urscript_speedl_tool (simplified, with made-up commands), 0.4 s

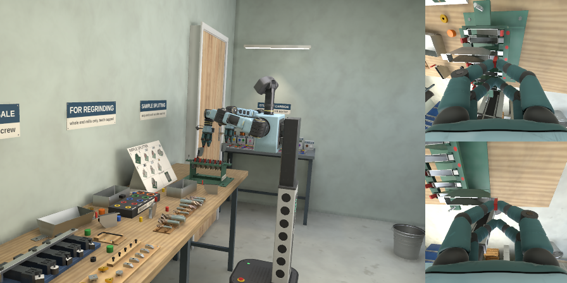R 137 355 2588, -3 99 -11, 30 12 95, 0, tips 19 -8 131, 19 7 131, -19 6 130, -19 -4 130. L -27 381 2500, -5 98 -18, 29 19 94, 0, tips 19 6 130, 19 -10 130, -19 -6 130, -19 3 130. Base. Camera 623, 1 14 99, 100 -5 0

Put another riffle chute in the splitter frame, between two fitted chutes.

right: speedl(in_tool([0.000, -0.001, 0.000, 0.00, 0.00, 0.00]), a=5)
right: rq_move(255)
right: set_thumb([0.000, 0.000, 0.000])
right: set_index([0.000, 0.000, 0.000])
right: set_middle([0.000, 0.000, 0.000])
right: set_ring([0.000, 0.000, 0.000])
left: speedl(in_tool([0.002, 0.003, 0.007, 0.02, 0.01, 0.00]), a=5)
left: rq_move(255)
left: set_thumb([0.000, 0.000, 0.000])
left: set_index([0.000, 0.000, 0.000])
left: set_middle([0.000, 0.000, 0.000])
left: set_ring([0.000, 0.000, 0.000])
set_base([0.000, 0.000, 0.000])
